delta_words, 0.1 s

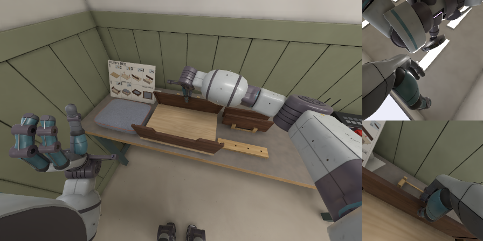R 42 530 641, -1 100 1, 26 0 97, 9, tips 21 41 153, 33 71 156, 9 72 154. L -264 194 173, 14 -84 53, -22 49 84, 69, tips 21 -13 153, 34 -103 154, 9 -103 154. Base. Head 5 50. Camera 1526, 0 77 64, 100 0 0

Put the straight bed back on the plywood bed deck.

R down 2 near 1 tipaway 0 close 9t500499500i499500500m499500500 L up 1 tipaway 0 close 1t500499500i500500500m500500500 B500500500 E500500
